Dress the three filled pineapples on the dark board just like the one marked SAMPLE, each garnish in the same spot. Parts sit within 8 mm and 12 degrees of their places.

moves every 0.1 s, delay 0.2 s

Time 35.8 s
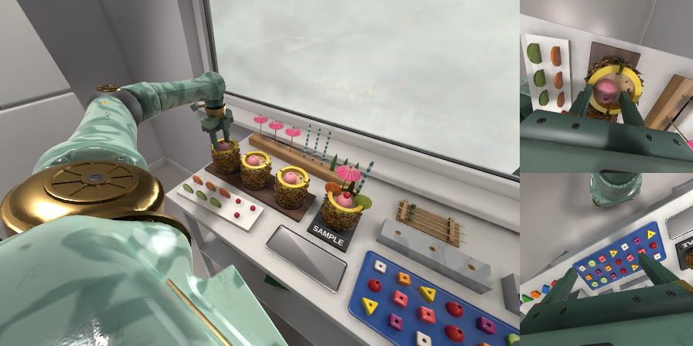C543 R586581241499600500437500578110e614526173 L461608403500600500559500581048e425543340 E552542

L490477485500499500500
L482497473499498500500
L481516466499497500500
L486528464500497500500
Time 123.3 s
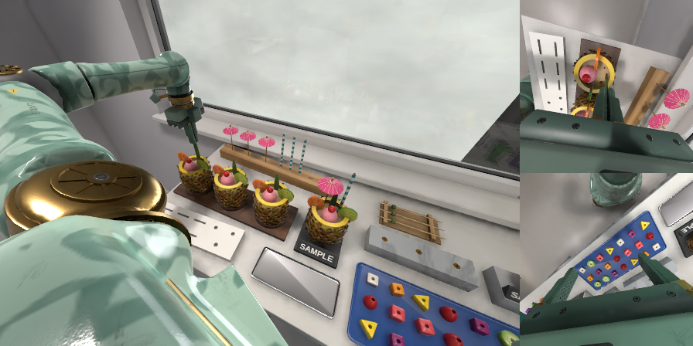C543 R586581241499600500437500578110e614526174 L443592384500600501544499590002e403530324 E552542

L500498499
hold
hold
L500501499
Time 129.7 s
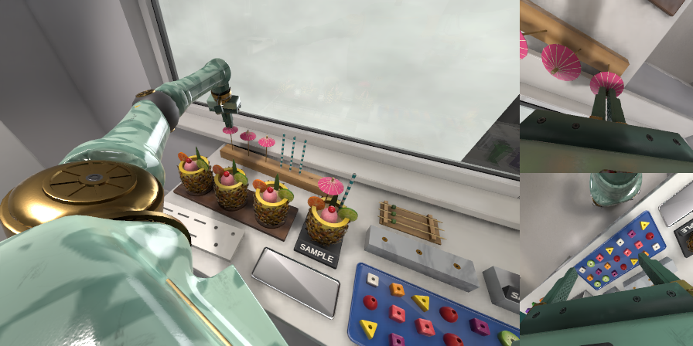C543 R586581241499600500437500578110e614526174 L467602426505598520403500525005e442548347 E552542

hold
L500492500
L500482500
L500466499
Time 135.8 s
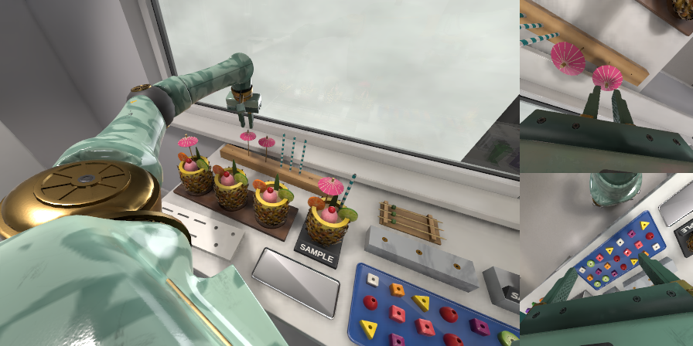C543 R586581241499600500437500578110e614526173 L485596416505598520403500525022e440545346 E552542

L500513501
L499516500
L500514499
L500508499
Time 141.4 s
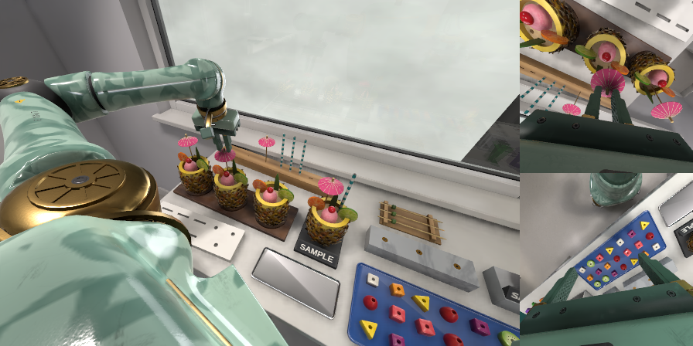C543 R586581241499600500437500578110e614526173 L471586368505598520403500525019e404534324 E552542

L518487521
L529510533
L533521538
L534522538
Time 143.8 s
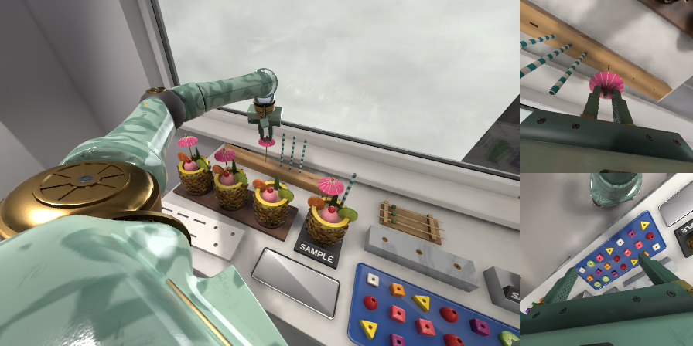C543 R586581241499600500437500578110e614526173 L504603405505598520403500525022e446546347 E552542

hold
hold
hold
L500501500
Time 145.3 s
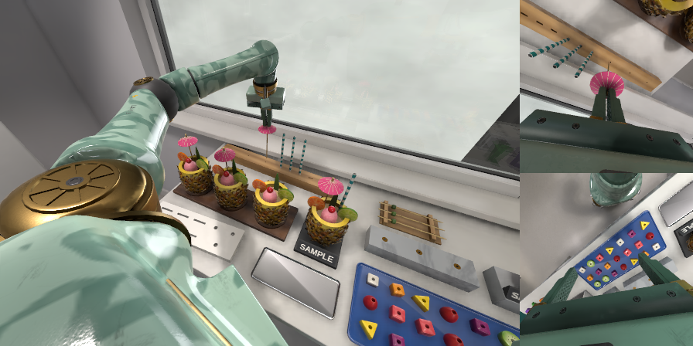C543 R586581241499600500437500578110e613526173 L504583397505598521403500525005e440540346 E552542

L502484452
L501484452
L501485452
L501487453
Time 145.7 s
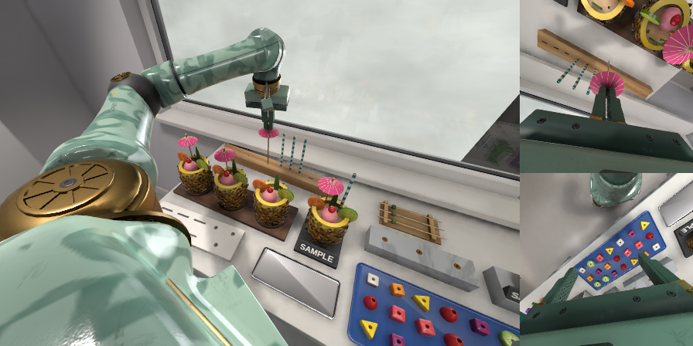C543 R586581241499600500437500578110e614526173 L505576377506598521403500525005e434538344 E552542

L501490456
L500495467
L500498479
L500500489
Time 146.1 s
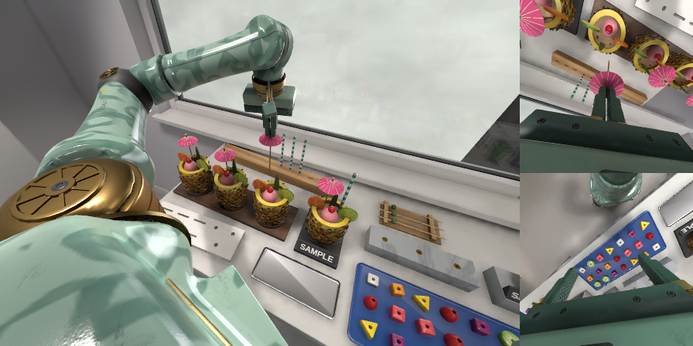C543 R586581241499600500437500578110e614526173 L505570358506598521403500525005e432536344 E552542

hold
hold
hold
L500503497
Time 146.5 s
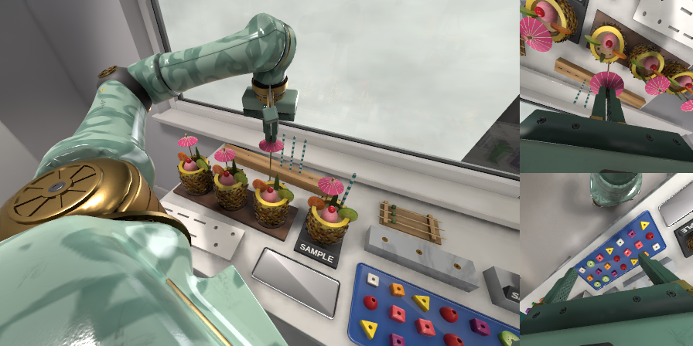C543 R586581241499600500437500578110e614526173 L505570354505598520403500525005e432536344 E552542

L499507495
L499512494
L499516496
L499515498
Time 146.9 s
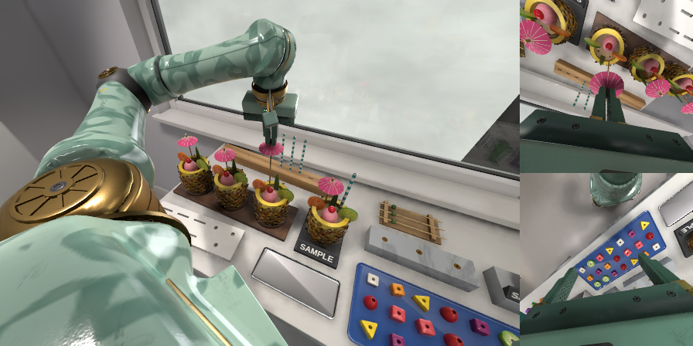C543 R586581241499600500437500578110e613526173 L505573352505598521403500525005e432536343 E552542

L500511499
L500505499
L500504499
hold
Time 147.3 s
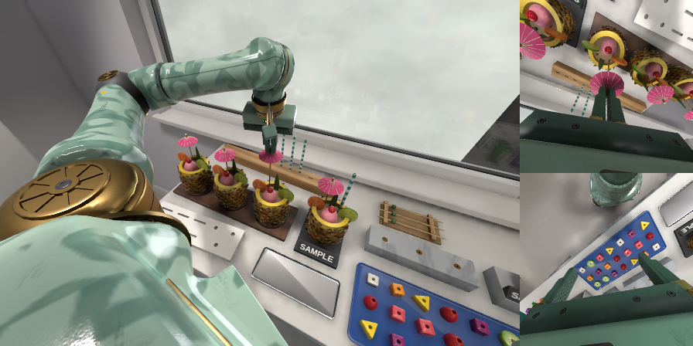C543 R586581241499600500437500578110e614526174 L505577352505598521403500525005e431537343 E552542

hold
L500501500
L500498499
hold
L500499500
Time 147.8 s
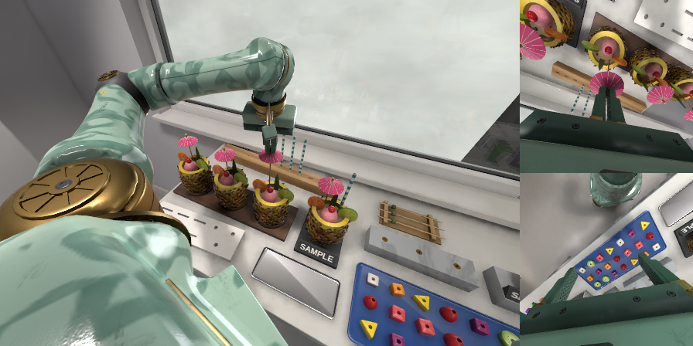C543 R586581241499600500437500578110e614526173 L505577352505598521403500525005e431537343 E552542

L500501499
L500503499
hold
hold
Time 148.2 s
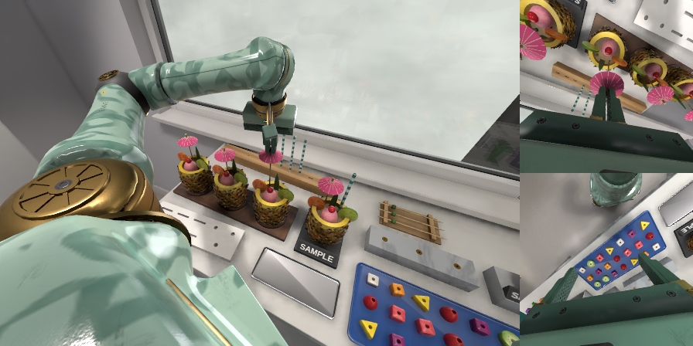C543 R586581241499600500437500578110e614526174 L505577351505598521403500525005e431537343 E552542

hold
L499500500
L499498500
hold
L500499500
L500502500
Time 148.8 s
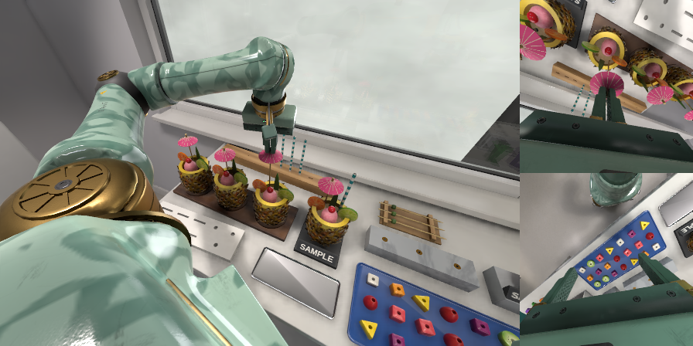C543 R586581241499600500437500578110e613526173 L505577351505598520403500525005e431537343 E552542

L500503500
L499502499
hold
hold
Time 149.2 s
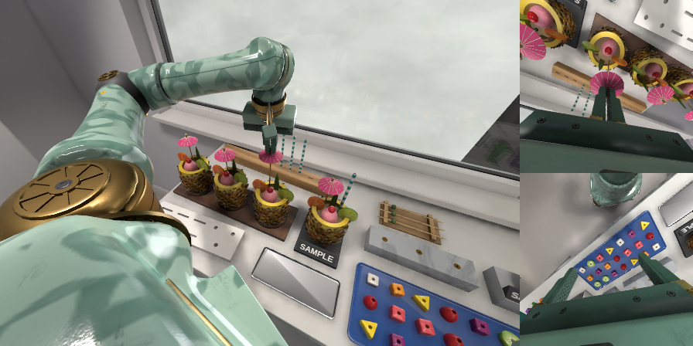C543 R586581241499600500437500578110e614526174 L505577352505598521403500525005e431537343 E552542

L500502500
hold
L500500500
L499498500
hold
L500499499
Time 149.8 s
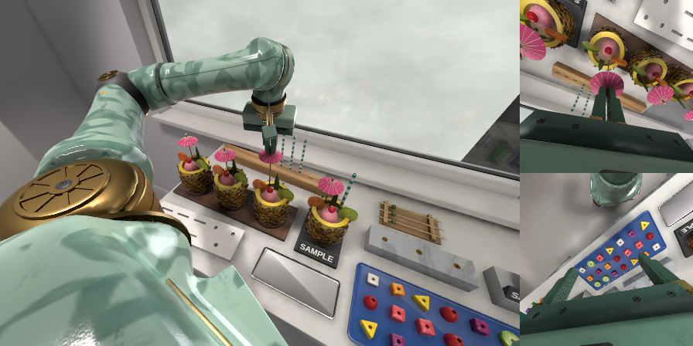C543 R586581241499600500437500578110e614526173 L505577351505598520403500525005e431537343 E552542

L500502499
L500503500
L500502500
hold
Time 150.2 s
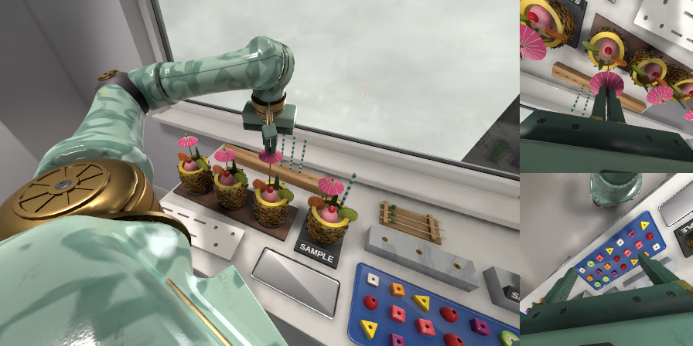C543 R586581241499600500437500578110e613526174 L505577351505598520403500525005e431537343 E552542

hold
L499500500
L499498500
hold
hold
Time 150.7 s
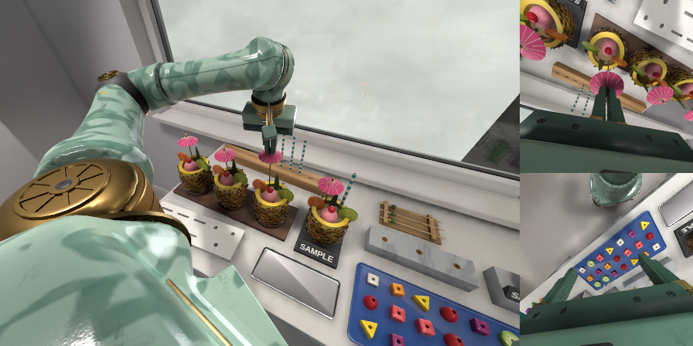C543 R586581241499600500437500578110e613526173 L505577351505598520403500525005e431537343 E552542

L500502499
L500503500
L500502500
hold
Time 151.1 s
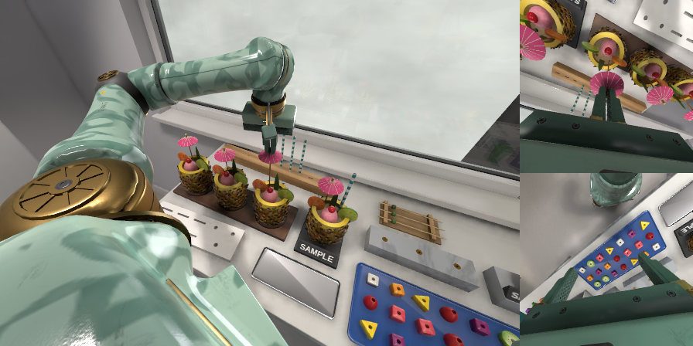C543 R586581241499600500437500578110e614526174 L505577351505598520403500525005e431537343 E552542

hold
L500500500
L499498500
hold
L500499499
L500502499
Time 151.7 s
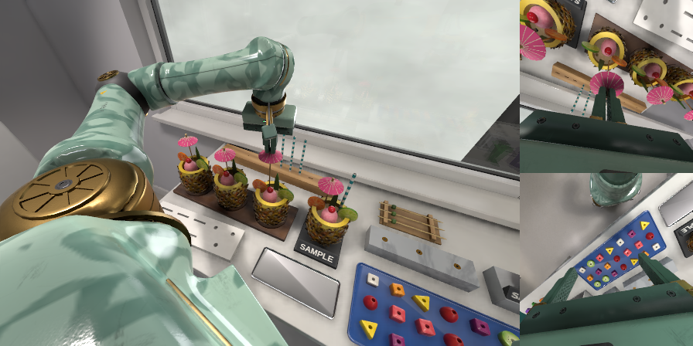C543 R586581241499600500437500578110e613526173 L505577351505598520403500525005e431537343 E552542

L500503500
hold
L500502500
hold
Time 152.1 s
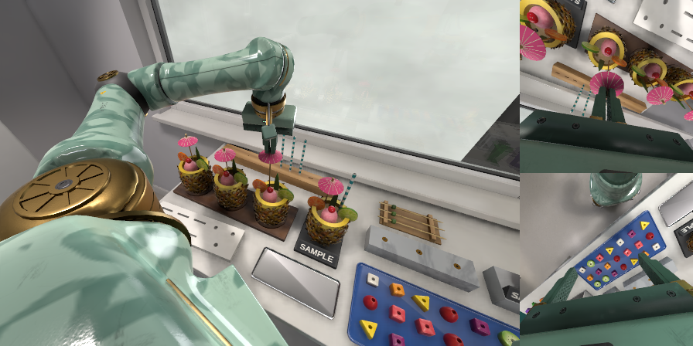C543 R586581241499600500437500578110e614526174 L505577351505598520403500525005e431537343 E552542

hold
L499500500
L499498501
hold
L500499500
L500502500
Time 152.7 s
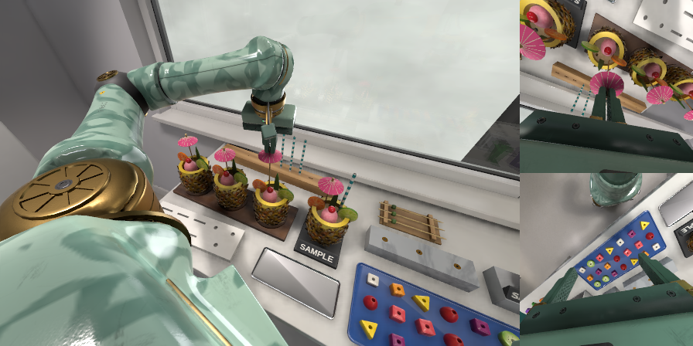C543 R586581241499600500437500578110e614526173 L505577352505598520403500525005e431537343 E552542

L500503500
hold
hold
hold
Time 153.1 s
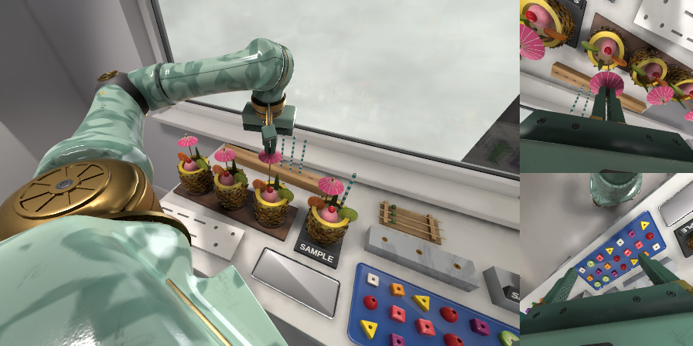C543 R586581241499600500437500578110e614526173 L505578352505598520403500525005e431538343 E552542

L499505499
L499511500
L500517500
L500520500
L500518500
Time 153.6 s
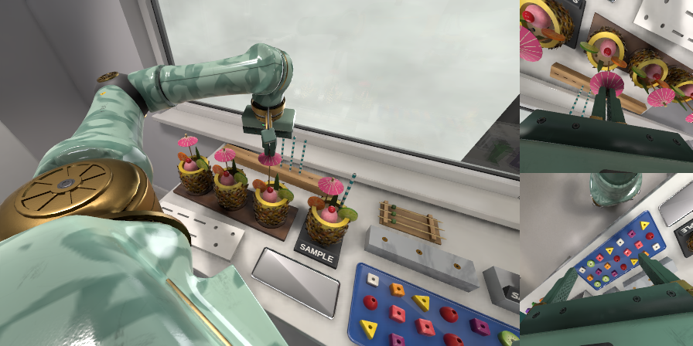C543 R586581241499600500437500578110e613526173 L504580352505598520403500525005e430538343 E552542

L500513500500500500514
L500506499
hold
hold
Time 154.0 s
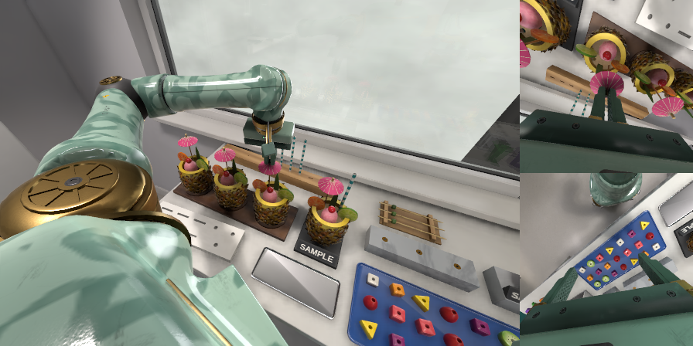C543 R586581241499600500437500578110e614526173 L505588352505598520403500525018e430540343 E552542

hold
hold
L499491500
L500483502500500500504
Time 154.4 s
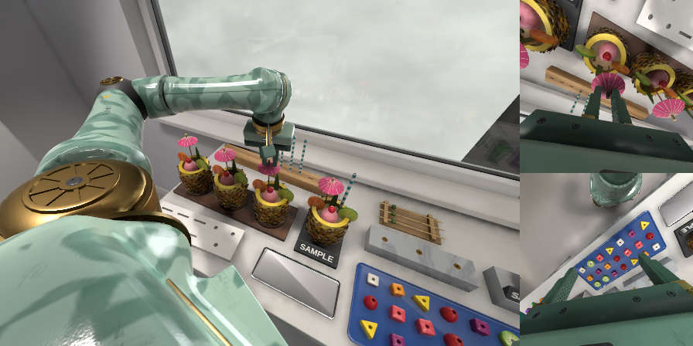C543 R586581241499600500437500578110e614526173 L505588352505598520403500525019e430540343 E552542

L504478514
L509479528
L513492541
L516505549
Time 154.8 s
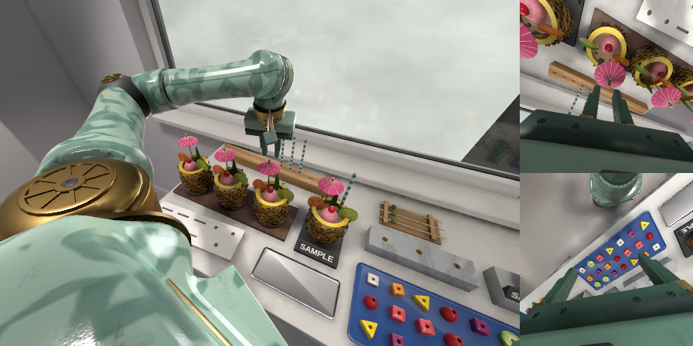C543 R586581241499600500437500578110e614526174 L507580358505598520403500525023e433539344 E552542

L517511552e523503507
L516512552
L516511551
L515512547
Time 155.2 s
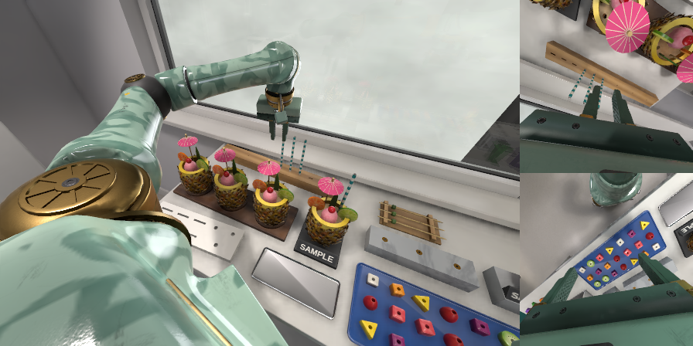C543 R586581241499600500437500578110e614526173 L514584380505598519403500525023e443540347 E552542

L512509536
L507505523
L503502511
hold
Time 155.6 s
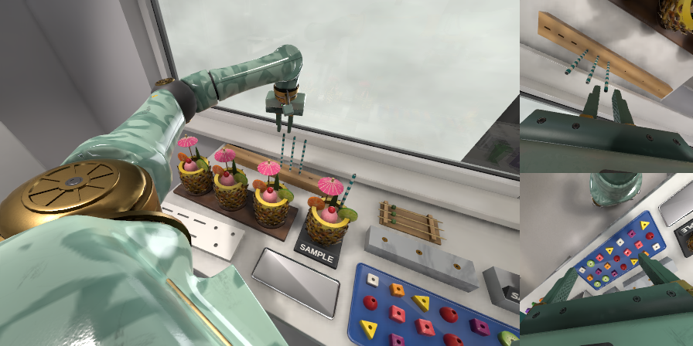C543 R586581241499600500437500578110e613526173 L519588395505598519403500525023e454543349 E552542

hold
hold
L499504500
L499509500
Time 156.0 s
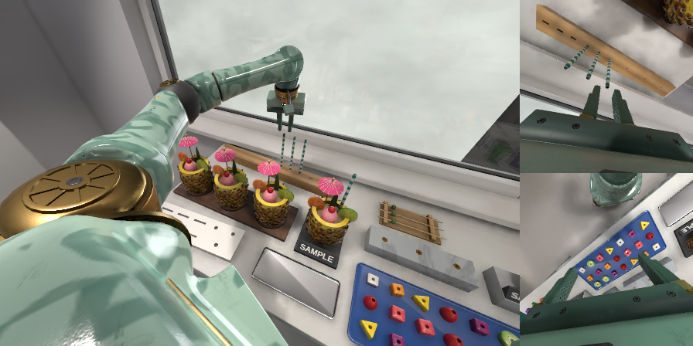C543 R586581241499600500437500578110e614526173 L519588397505598520403500525023e454543349 E552542

L499516501
L499520501
L499518500
L499512499
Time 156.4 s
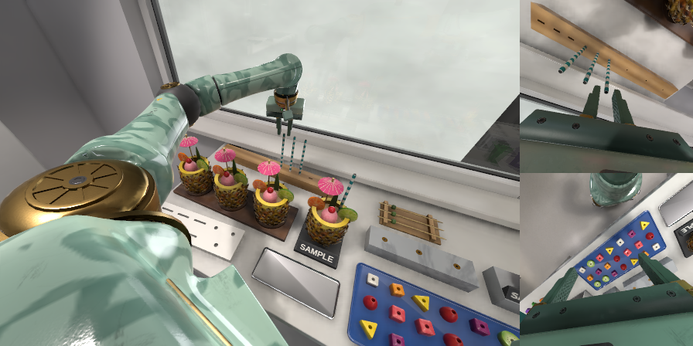C543 R586581241499600500437500578110e614526173 L519595397505598520403500525023e454545349 E552542

L500505499
hold
hold
L500499500500500500485
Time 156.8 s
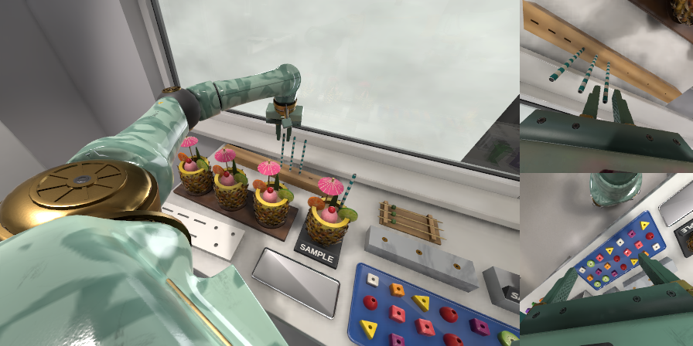C543 R586581241499600500437500578110e614526173 L519598397505598520403500525023e454546348 E552542

hold
hold
hold
hold
hold
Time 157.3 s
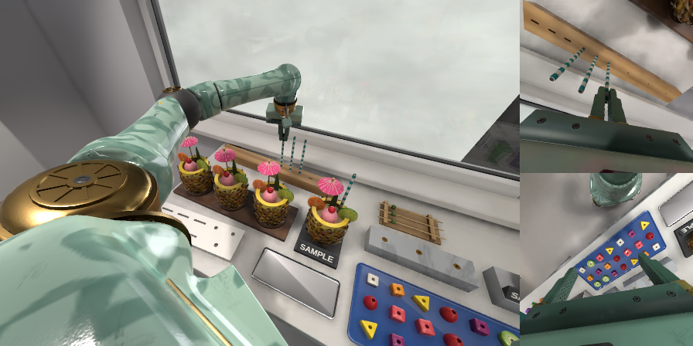C543 R586581241499600500437500578110e614526173 L519598397505598520403500525007e454546348 E552542

L499492499
L499481499
L499466499
L496456498
L478463494
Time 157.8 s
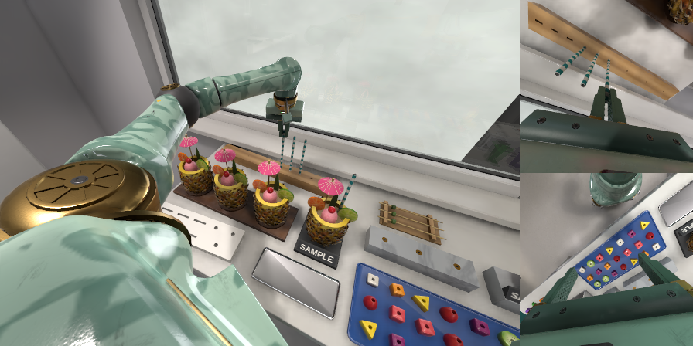C543 R586581241499600500437500578110e614526173 L518590397505598520403500525007e454544349 E552542

L459477490
L448485489
L446487488
L446488487
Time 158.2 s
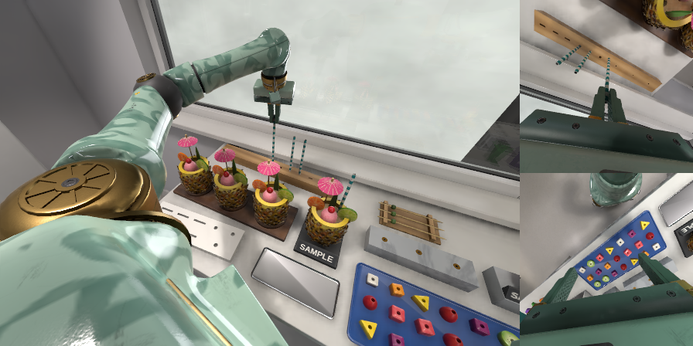C543 R586581241499600500437500578110e614526173 L504578393505598521403500525007e440539346 E552542

L447488487
L446488487
L445488487
L446488487
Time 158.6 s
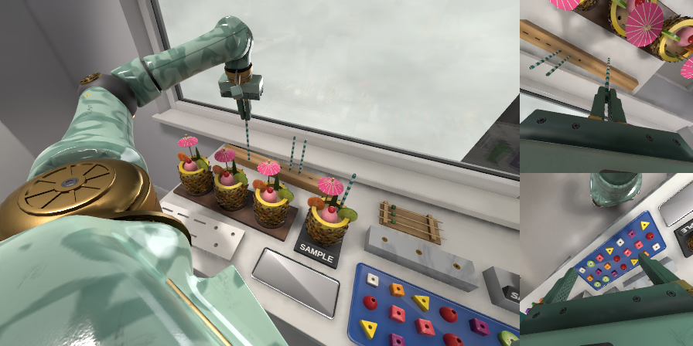C543 R586581241499600500437500578110e614526173 L481572388505598521403500525007e420537338 E552542

L447488487e465500472
L447490487e468501470
L450494488e472502471
L462497491
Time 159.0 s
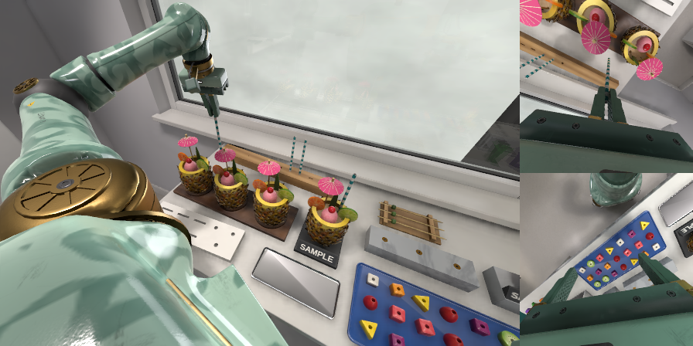C543 R586581241499600500437500578110e614526173 L458567382506598520403500525007e404536325 E552542

L476499494
L488500497
hold
hold
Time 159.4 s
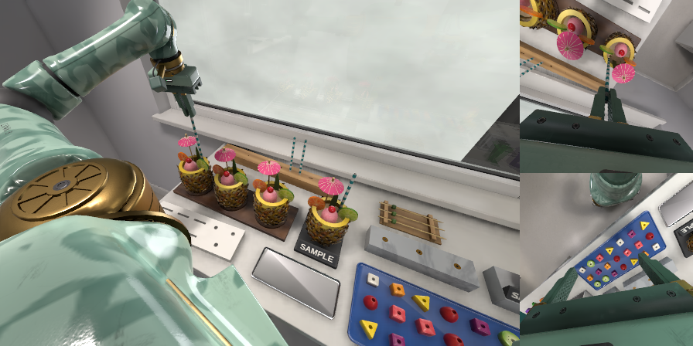C543 R586581241499600500437500578110e614526173 L447566380505598520403500525007e398536318 E552542

hold
L500503500
L500507501
L500513501
L499516501501500500500
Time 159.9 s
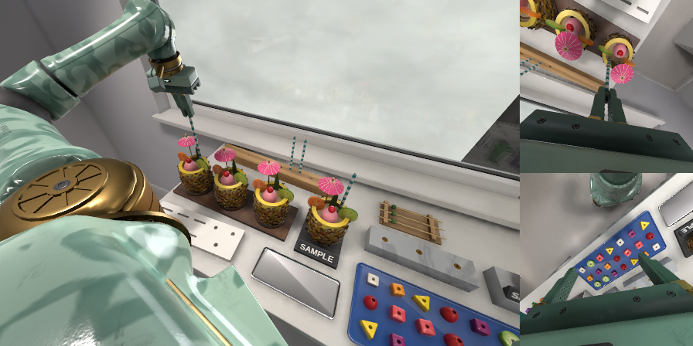C543 R586581241499600500437500578110e614526173 L447567380505598520403500525007e398537318 E552542

L499514500
L500509499
L500504499
L500504500
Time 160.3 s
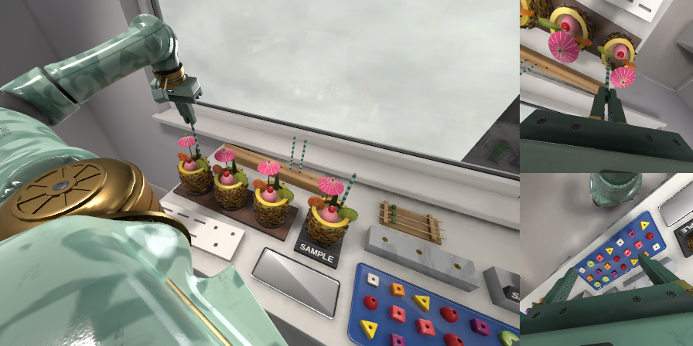C543 R586581241499600500437500578110e614526173 L446573380505598521403500525007e397537316 E552542

hold
hold
L500499500
L501497500
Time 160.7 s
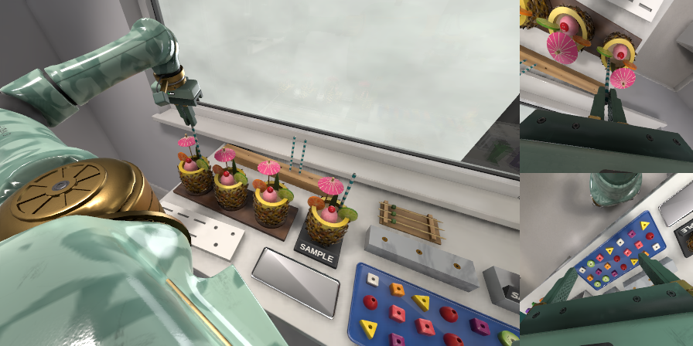C543 R586581241499600500437500578110e614526174 L446573380505598521403500525007e397537316 E552542

hold
L500500499
L500502499
L500503500
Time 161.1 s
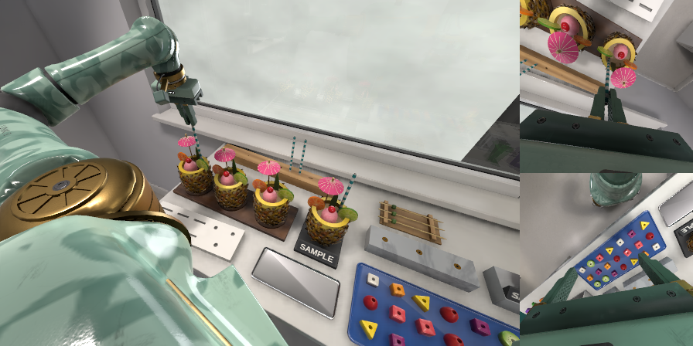C543 R586581241499600500437500578110e614526173 L447573380505598520403500525007e397537316 E552542

Le500504500
hold
hold
hold
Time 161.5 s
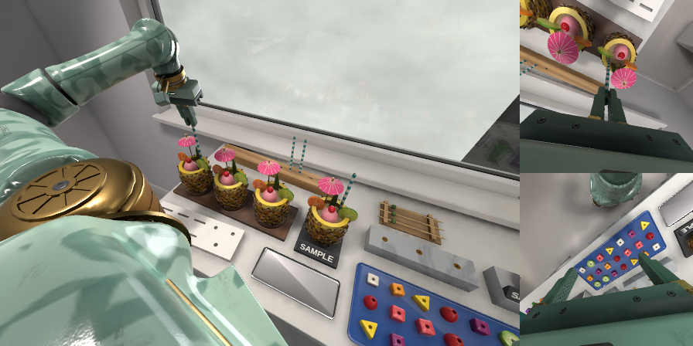C543 R586580241499600500437500578110e613526174 L447573380505598521403500525007e397538316 E552542

L499499500
L499497499
L500498499
hold
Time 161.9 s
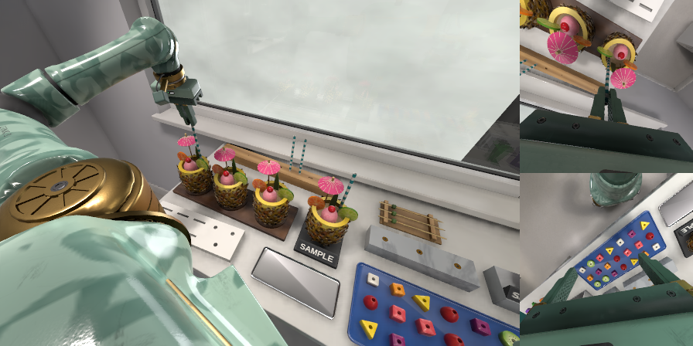C543 R586580241499600500437500578110e613526173 L446572380505598520403500525007e397538316 E552542

L500502500
L500503500
L500502500
hold
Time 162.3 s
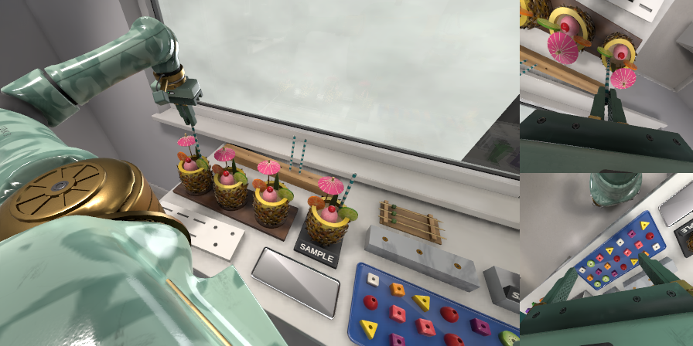C543 R586580241499600500437500578110e613526173 L447573380505598520403500525007e397538316 E552542

hold
L500505500
L500511500
L500516500
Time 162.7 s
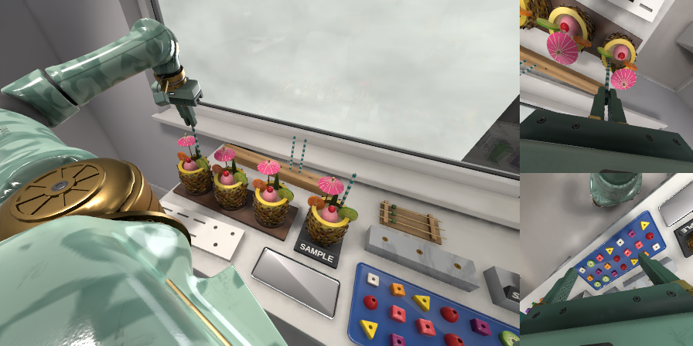C543 R586580241499600500437500578110e613526173 L447574380505598520403500525007e397538316 E552542

L499520500
L500518499
L500513499500500500512e499505499
L500507499
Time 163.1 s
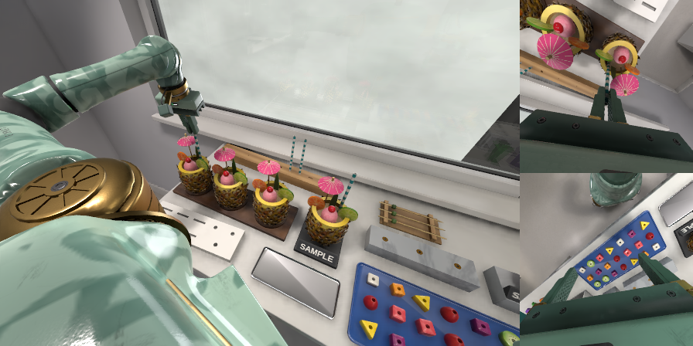C543 R586580241499600500437500578110e613526173 L447582380505598520403500525007e396539315 E552542

hold
hold
L500499500
hold
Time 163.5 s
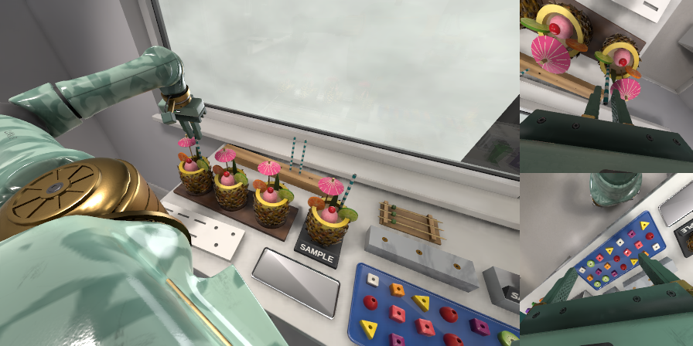C543 R586581241499600500437500578110e614526173 L447585380505598520403500525019e396540315 E552542

hold
hold
L500492500
L500482500
